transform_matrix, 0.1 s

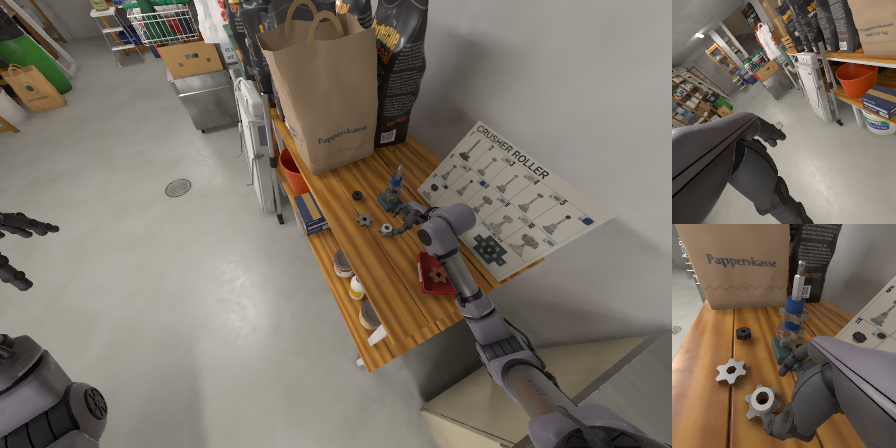R 546 -370 53, 18 43 -88, 85 -51 -8, 35, tips 15 13 124, 24 81 126, 5 44 74, -11 40 66, -27 38 59. L 592 425 310, 0 0 -100, -100 0 0, 96, tips 15 12 123, 26 -105 124, 5 -106 125, -16 -106 122, -40 -102 103. Base. Camera 226 -25 682, 52 -20 -83, -36 -93 0
right matrix: 0.488 0.854 0.178 0.546 0.740 -0.514 0.434 -0.370 0.462 -0.080 -0.883 0.053; gripper: 0.035; thumb: 0.015 0.013 0.124; index: 0.024 0.081 0.126; middle: 0.005 0.044 0.074; ring: -0.011 0.040 0.066; little: -0.027 0.038 0.059
left matrix: 0.000 -1.000 0.000 0.592 -1.000 0.000 0.000 0.425 0.000 0.000 -1.000 0.310; gripper: 0.096; thumb: 0.015 0.012 0.123; index: 0.026 -0.105 0.124; middle: 0.005 -0.106 0.125; ring: -0.016 -0.106 0.122; little: -0.040 -0.102 0.103
base: 0.000 0.000 0.000

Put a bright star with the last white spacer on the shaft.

right matrix: 0.489 0.854 0.178 0.547 0.740 -0.514 0.434 -0.367 0.462 -0.080 -0.883 0.049; gripper: 0.034; thumb: 0.015 0.012 0.124; index: 0.023 0.081 0.126; ring: -0.011 0.040 0.065
